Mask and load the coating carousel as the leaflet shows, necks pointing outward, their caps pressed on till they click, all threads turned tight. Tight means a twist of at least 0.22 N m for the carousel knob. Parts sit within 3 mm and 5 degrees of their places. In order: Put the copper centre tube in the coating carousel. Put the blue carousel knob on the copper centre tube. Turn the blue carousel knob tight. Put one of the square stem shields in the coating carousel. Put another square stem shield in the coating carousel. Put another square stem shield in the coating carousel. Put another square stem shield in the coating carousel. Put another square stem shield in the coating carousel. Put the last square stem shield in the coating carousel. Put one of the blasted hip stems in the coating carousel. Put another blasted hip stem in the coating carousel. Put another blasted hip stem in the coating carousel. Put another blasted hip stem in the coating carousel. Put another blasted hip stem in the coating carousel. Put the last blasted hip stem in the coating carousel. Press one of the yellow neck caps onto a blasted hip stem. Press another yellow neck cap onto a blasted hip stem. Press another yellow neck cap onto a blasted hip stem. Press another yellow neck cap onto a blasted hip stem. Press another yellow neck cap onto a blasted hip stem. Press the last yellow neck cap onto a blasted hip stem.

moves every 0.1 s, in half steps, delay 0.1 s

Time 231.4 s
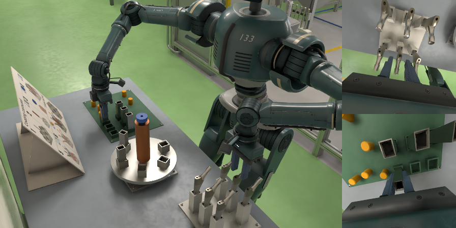C535 R435715550501600501551501414019e463626610 L555687437499600500448499586033e624614413

R502440488500492500500
R506428472500484500500
R511432446500480500500e488474472
R513442422500476500500e479474446
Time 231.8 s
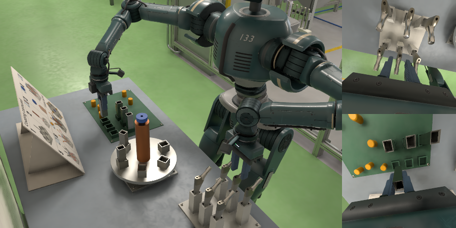C535 R436702546500600501558500418019e463623612 L555687437499600500448500586033e624614413

R515456408500476500500
R517466404500476500500
R519468400500476500500
R519470400500476500500
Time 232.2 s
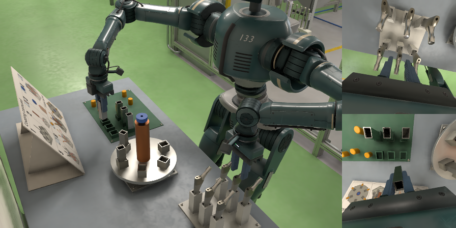C535 R439693526500600501572501430019e459618598 L555687437499600500448499586033e624614413

R521470400498476500500
R525470402498476500500
R527468404500476500500e503482414
R531468404500474500500
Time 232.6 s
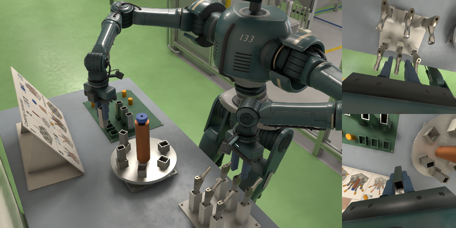C535 R444686504500600501583500445019e456617579 L555687437499600500448500586033e624614413

R537468406500474500500
R543470410498476500500
R549470414498476500500
R557470421500476502500
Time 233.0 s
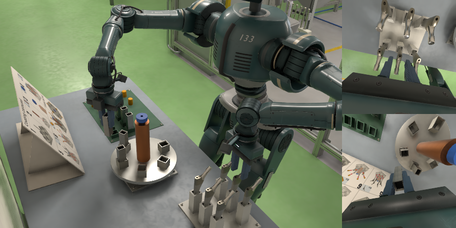C535 R453680484500600501592500462019e459614560 L555687437499600500448500586033e624614413

R569470429500476502500
R577474439500476500500
R583492447498476500500
R582516457500476500500
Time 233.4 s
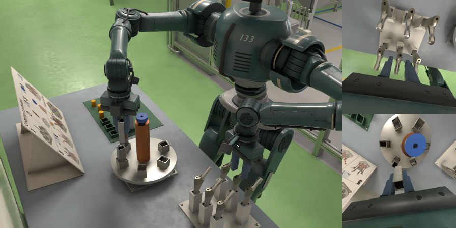C535 R468674469500600501598501480019e465612544 L555687437499600500448500586033e624614413

R564550471500476500500
R538576480500478500500
R518578490500482498500
R506560496498488500500
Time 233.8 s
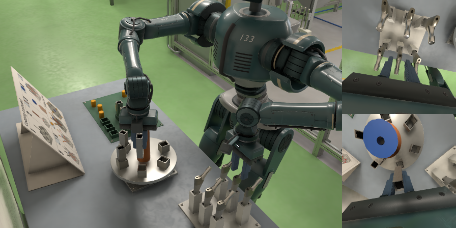C535 R480686463500600501600500497019e469617536 L555687437499600500448499586033e624614413

R502536500498494500500
R500514502500498500500
hold
R500500500
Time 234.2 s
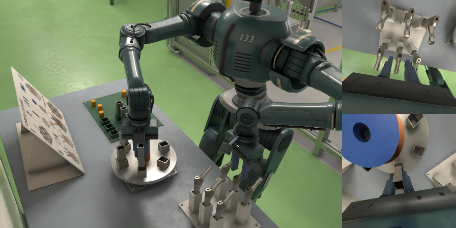C535 R481693463500600501600500501019e470622535 L555687437499600500448499586033e624614413

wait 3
R500506500
R500514500
R500518500
R500516500
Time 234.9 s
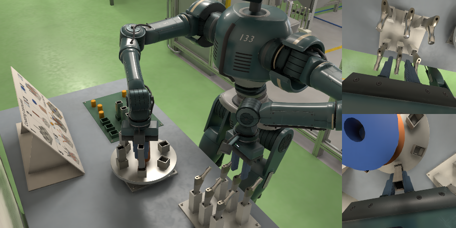C535 R481695463500600501600500501019e470623535 L555687437499600500448499586033e624614413

R500518500
R500522500
R500526500
R500526500500498500500
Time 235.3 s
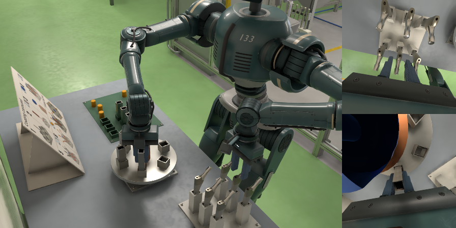C535 R481699463500600501600500501019e470625534 L555687437499600500448499586033e624614413

R500522500
R500514500
R500506500
hold
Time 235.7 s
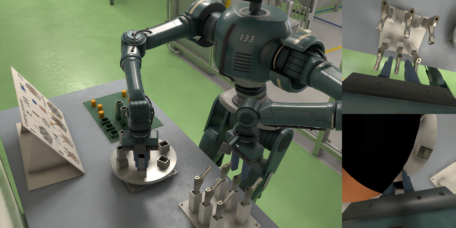C535 R481704463500600501600500502019e471628534 L555687437499600500448499586033e624614413

hold
R500504500500500500513
hold
hold
hold
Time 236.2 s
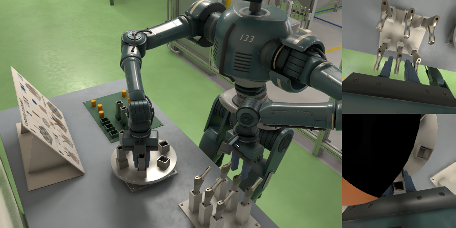C535 R481704463500600501600500502029e471628534 L555687437499600500448499586033e624614413

R500488500
R500468500
R500446500500498500500e496462502
R500432500500492500500
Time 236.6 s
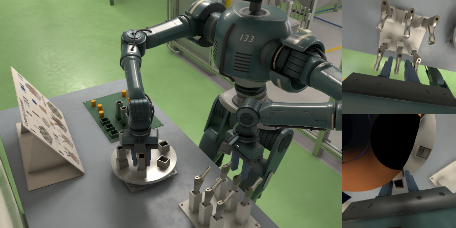C535 R481701463500600501600500502032e471626534 L555687437499600500448499586033e624614413

R498428502500484500500
R494432504500472500500
R486440510500466500500
R476446516502464500500
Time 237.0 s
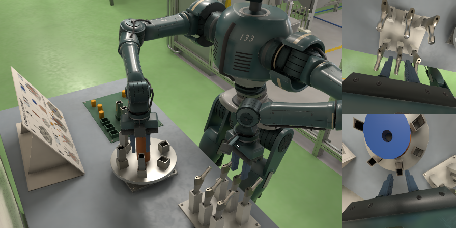C535 R480686463500600500599500515032e469617536 L555687437499600500448499586033e624614413

R466458522500464500500
R456474528500464500500
R452490534500464500500
R450500538500464500500
